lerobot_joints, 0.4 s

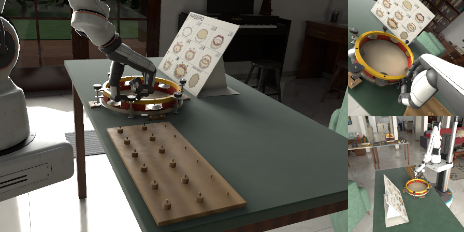R joints -26 8 140 -98 22 113, 498 159 56, 0 0 -100, 100 -9 0, 14, tips 24 41 154, 25 92 156, 9 62 105, -14 57 94, -30 55 84. Torso joints 489. Base. Camera -70 -664 426, 62 69 -38, 76 -65 6
{"j1.pos": -26.4, "j2.pos": 7.8, "j3.pos": 140.2, "j4.pos": -97.7, "j5.pos": 21.6, "j6.pos": 113.1, "grip.pos": 11, "thumb_x.pos": 24.3, "thumb_y.pos": 41.4, "thumb_z.pos": 154.4, "index_x.pos": 24.8, "index_y.pos": 92.1, "index_z.pos": 156.4, "middle_x.pos": 8.7, "middle_y.pos": 61.9, "middle_z.pos": 105.0, "ring_x.pos": -14.0, "ring_y.pos": 56.6, "ring_z.pos": 93.8, "little_x.pos": -30.2, "little_y.pos": 55.5, "little_z.pos": 84.2, "t1.pos": 489.0, "forward.pos": 0.0, "left.pos": 0.0, "turn_left.pos": 0.0}

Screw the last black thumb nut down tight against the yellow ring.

{"j1.pos": -26.4, "j2.pos": 7.7, "j3.pos": 140.3, "j4.pos": -97.9, "j5.pos": 21.7, "j6.pos": 113.6, "grip.pos": 6, "thumb_x.pos": 24.3, "thumb_y.pos": 45.4, "thumb_z.pos": 154.4, "index_x.pos": 24.8, "index_y.pos": 87.1, "index_z.pos": 156.4, "middle_x.pos": 9.2, "middle_y.pos": 61.5, "middle_z.pos": 104.8, "ring_x.pos": -14.0, "ring_y.pos": 56.6, "ring_z.pos": 93.6, "little_x.pos": -29.9, "little_y.pos": 55.4, "little_z.pos": 83.9, "t1.pos": 489.0, "forward.pos": 0.0, "left.pos": 0.0, "turn_left.pos": 0.0}
